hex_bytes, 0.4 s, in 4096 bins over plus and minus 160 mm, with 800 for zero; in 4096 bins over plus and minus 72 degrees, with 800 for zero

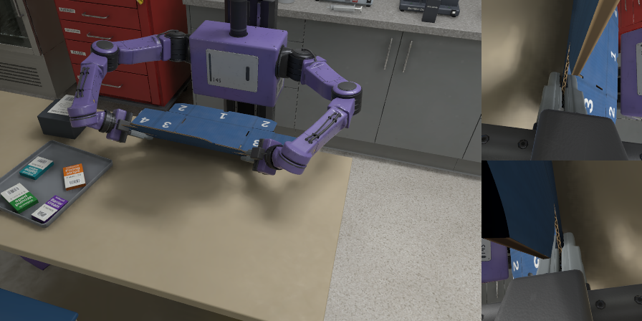R -291 824 1103, 81 53 25, -23 68 -69, 7. L 22 826 999, -57 51 64, 23 -65 72, 7. Base. Camera 1716, 0 64 76, 100 0 0

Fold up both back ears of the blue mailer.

7F47C68127417FB743FF27DA8648108AF7F28C1FF7800800800
